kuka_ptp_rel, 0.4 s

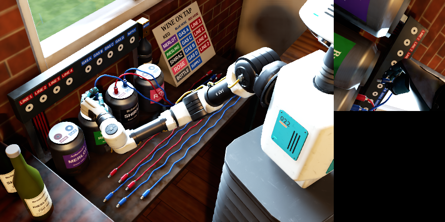R joints 0 35 73 -57 -81 24, 303 -657 254, -59 -80 -10, 79 -60 14, 7, tips 11 35 125, 29 53 126, 4 60 127, -12 46 120, -28 50 110. Torso joints 452. Base. Camera 608 303 1187, -38 -58 -72, -84 53 1

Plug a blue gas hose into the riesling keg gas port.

PTP_REL {A1 0.23, A2 -0.34, A3 -1.66, A4 -1.06, A5 0.80, A6 -0.67}
GRIP(0.0)
